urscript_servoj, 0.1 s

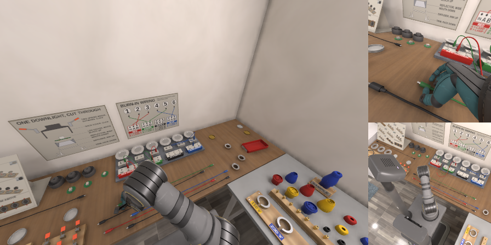R joints -42 45 -6 118 -3 -31 54, 432 309 8, 0 54 -84, 100 0 0, 10, tips 14 23 91, 14 56 91, 5 37 62. Torso joints 566. Base. Camera 20 123 756, 75 -34 -57, -42 -91 0
servoj([-0.7408, 0.7899, -0.1097, 2.0642, -0.0437, -0.5409, 0.9465])
rq_move(222)
set_thumb([0.014, 0.023, 0.091])
set_index([0.014, 0.056, 0.091])
set_middle([0.005, 0.037, 0.062])
set_torso([0.566])
set_base([0.000, 0.000, 0.0000])

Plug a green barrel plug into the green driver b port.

servoj([-0.7376, 0.8274, -0.1070, 2.0468, -0.0397, -0.5609, 0.9462])
rq_move(221)
set_index([0.014, 0.056, 0.092])
